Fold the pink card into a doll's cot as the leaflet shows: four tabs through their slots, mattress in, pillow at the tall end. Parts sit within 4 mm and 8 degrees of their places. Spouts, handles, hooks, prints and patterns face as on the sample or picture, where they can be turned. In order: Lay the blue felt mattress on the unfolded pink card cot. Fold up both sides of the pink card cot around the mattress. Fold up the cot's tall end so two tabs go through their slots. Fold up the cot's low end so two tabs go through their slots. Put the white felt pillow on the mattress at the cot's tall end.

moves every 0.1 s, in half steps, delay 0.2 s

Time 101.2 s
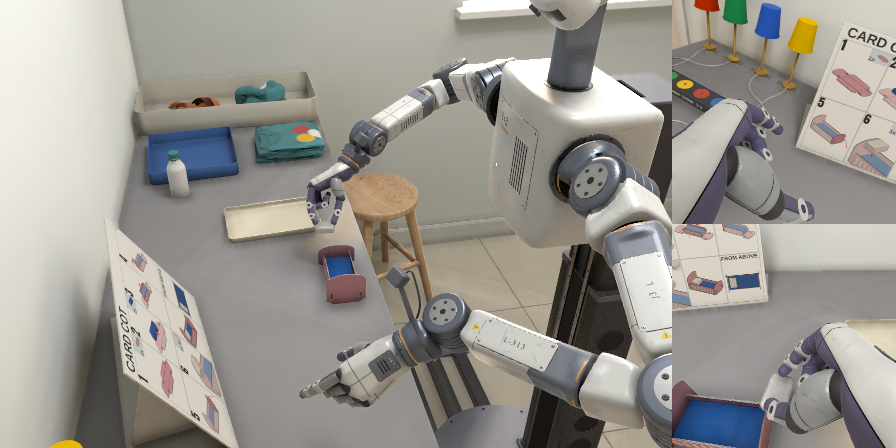C533 R489699558500577436400499500015t516526625i515568625m507544567r490542561l479540555e574650646 L492688428438564545559501581056t515502624i515405626m506456574r490460566l478461559e597644373

R524504430500486500500
R524506428500486500500
R524508430500488500500
R522516438498490498500
R514532452
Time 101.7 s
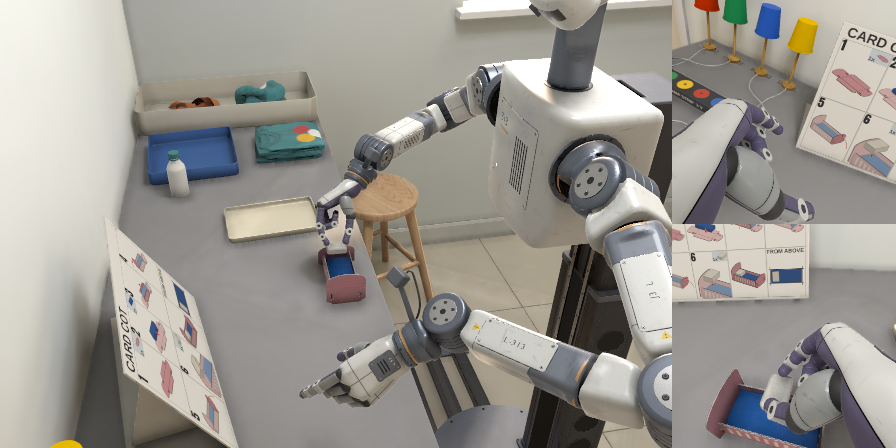C533 R495701541506577437401499489015t516525625i515568625m507544567r490542561l479540555e570666638 L492688428438564545559501581056t515502624i515405626m506456574r490460566l478461559e597644373

R508542466500498500500
R506540476
R502528486
R502514494
hold
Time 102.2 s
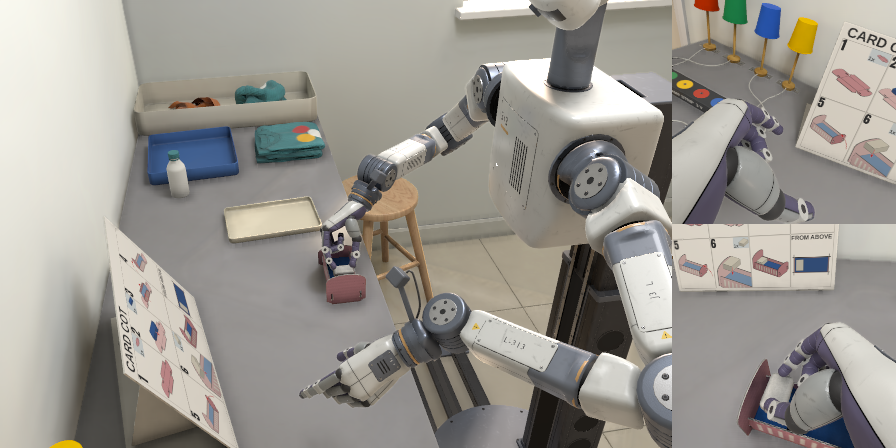C533 R499709529510577437401500485015t516525625i515568625m507544567r490542561l479540555e570678629 L492688428438564545559501581056t515502624i515405626m506456574r490460566l478461559e597644373

hold
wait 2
R500506498
R500512494
R500516492
R500518494
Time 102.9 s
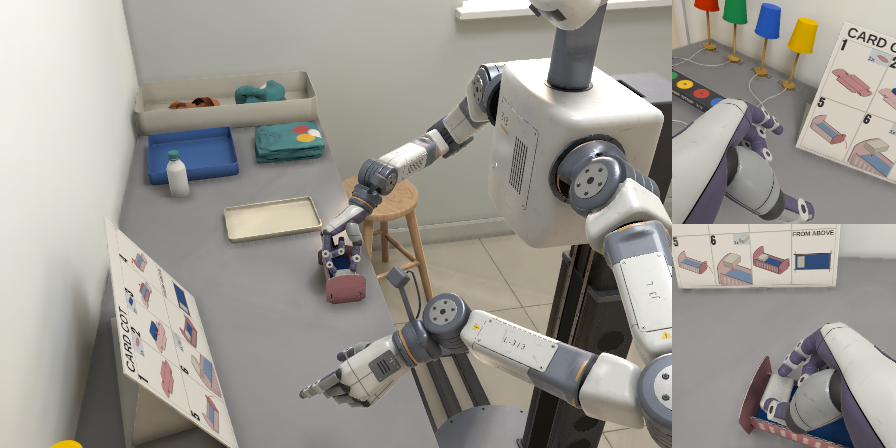C533 R499711528510577437401500485015t516525625i515568625m507544567r490542561l479540555e570680628 L492688428438564545559501581056t515502624i515405626m506456574r490460566l478461559e597644373

R502516496
R502514498
R500510500
hold
R500502500
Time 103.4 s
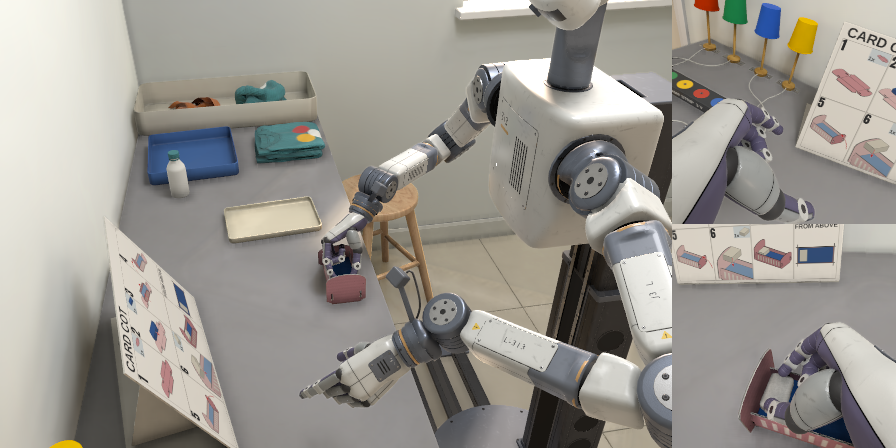C533 R499715527510577437401500485015t516525625i515568625m507544567r490542561l479540555e571682626 L492688428438564545559501581056t515502624i515405626m506456574r490460566l478461559e597644373

R500502500
hold
hold
Rm500500501
Rt499502499i500498499m500500502r500499501l500500501
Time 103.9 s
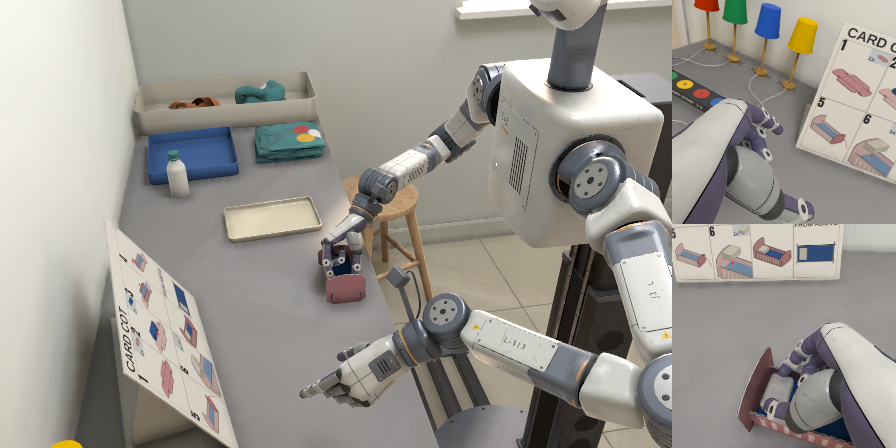C533 R499715527510577437401500485015t516525625i515568625m507544568r490542561l479540555e571682626 L492688428438564545559501581056t515502624i515405626m506456574r490460566l478461559e597644373

Rt499499500i500501500m500499504r500499503l500499502
Rt500497500i500503500m500499504r500499505l500499504
Rt500497500m500499504
Rt500497500m500500502
Rm499501502l500500501
hold
R500498500m500501501
R500488502
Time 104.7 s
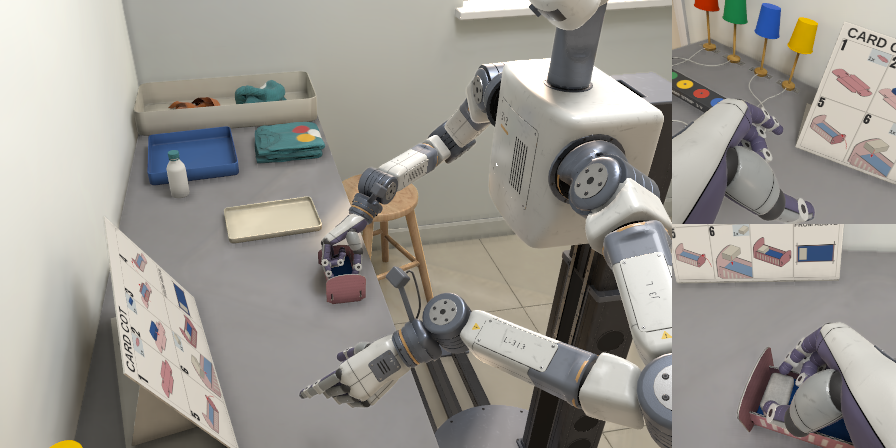C533 R499715527510577437401500485020t515522624i515571625m506543574r490540566l479539559e571682626 L492688428438564545559501581056t515502624i515405626m506456574r490460566l478461559e597644373

R500476504
R500464510498502500500
R500456518498506500500
R504454542494514500500
R506458564492522500500
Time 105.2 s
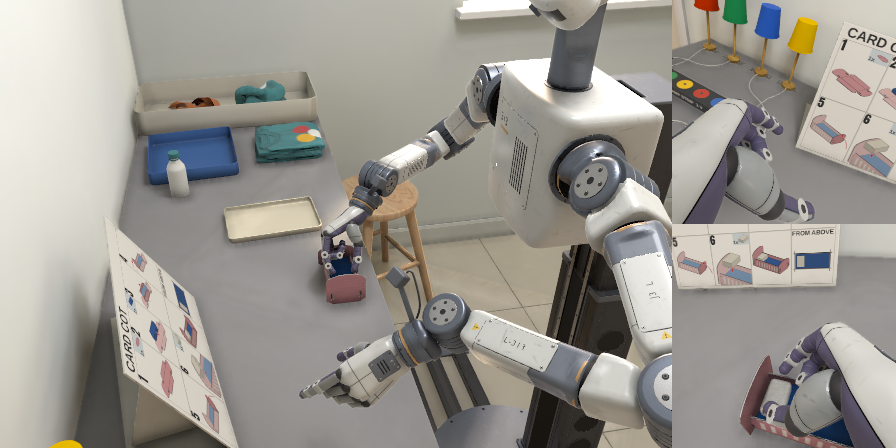C533 R499710529509576436401500486020t515522624i515571625m506544574r490540566l478539560e571680628 L492688428438564545559501581056t515502624i515405626m506456574r490460566l478461559e597644373

R510462580490526500500
R510466582488528500500
R510468576488526500500
R508472570490524500500
R506478552492518500500e552468514
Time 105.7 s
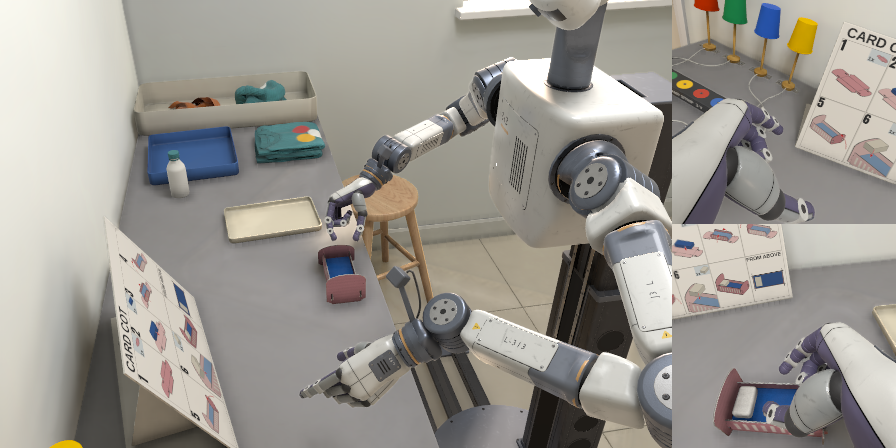C533 R500699546495571429400499507020t515522624i515571625m506544574r490540566l478539560e583669638 L492688428438564545559501581056t515502624i515405626m506456574r490460566l478461559e597644373

R504486536494514500500e536480506
R502494516e518492502
R500500506e506500498
hold
hold
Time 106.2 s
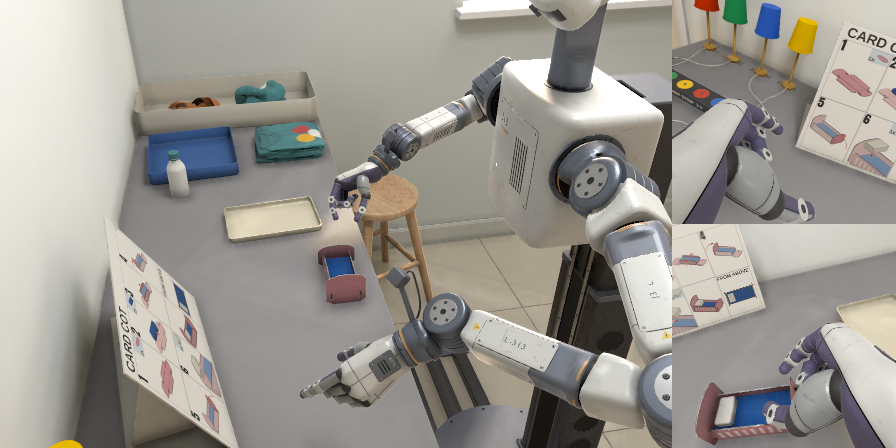C533 R501695556486567427402500519020t515522624i515571625m506544574r490540566l478539560e595661641 L492688428438564545559501581056t515502624i515405626m506456574r490460566l478461559e597644373

hold
R500500500
hold
hold
hold
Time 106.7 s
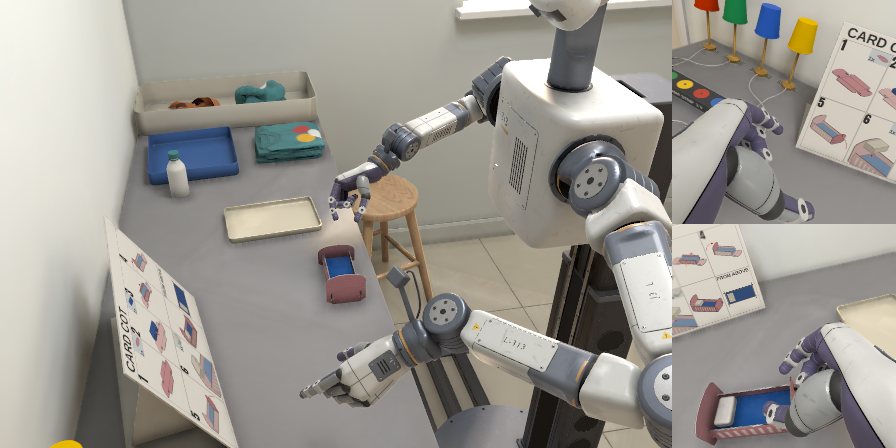C533 R501695556486567427402500519020t515522624i515571625m506544574r490540566l478539560e595662641 L492688428438564545559501581056t515502624i515405626m506456574r490460566l478461559e597644373

hold
hold
hold
hold
hold
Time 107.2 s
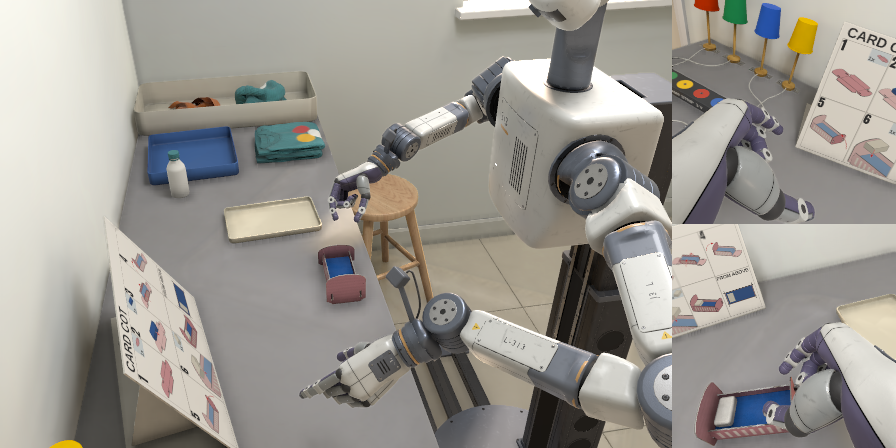C533 R501695556486567427402500519020t515522624i515571625m506544574r490540566l478539560e595662641 L492688428438564545559501581056t515502624i515405626m506456574r490460566l478461559e597644373

done
